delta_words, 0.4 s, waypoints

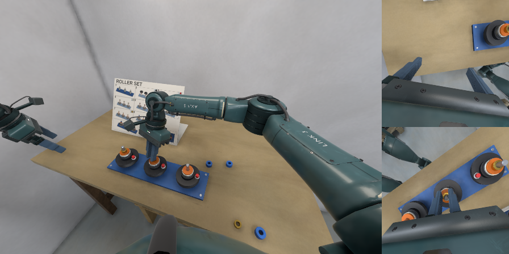R -148 378 308, -22 94 -28, -78 0 62, 16. L -512 342 346, 21 94 27, 78 0 -62, 110. Base. Camera 488, 0 62 79, 100 0 0

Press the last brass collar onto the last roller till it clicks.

R right 49 up 23 near 31 tipnear 1 ccw 9 tipleft 1 open 22 L up 1 tipaway 0 B500500500
